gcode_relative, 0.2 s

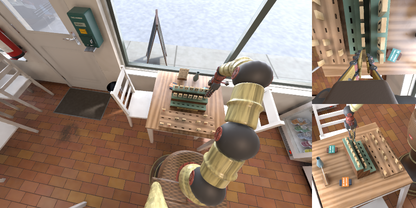R 701 -142 923, -2 1 -100, 100 0 -2, 11. Base. Camera 48 202 1757, 50 9 -86, 18 -98 0

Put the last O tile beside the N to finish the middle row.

G91 G1 X-0.8 Y-0.5 Z-5.3 A0.0 B0.0 C0.0 S0.1
